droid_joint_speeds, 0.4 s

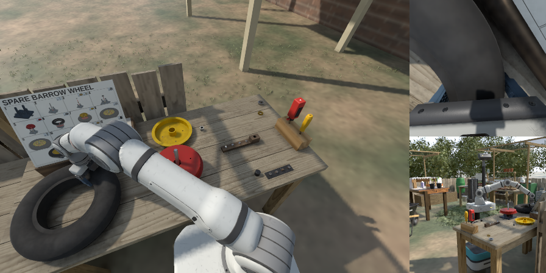R joints -55 65 60 0 55 -10, 463 578 32, 0 0 -100, 91 -42 0, 88. Torso joints 528. Base. Head -7 49. Camera 1 140 757, 65 -8 -75, -13 -99 0

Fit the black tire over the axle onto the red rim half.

[-0.07, -0.11, 0.08, -0.23, 0.01, 0.20, 0.29, 0.000, 0.000, 0.000, 0.000, 0.00, 0.00]
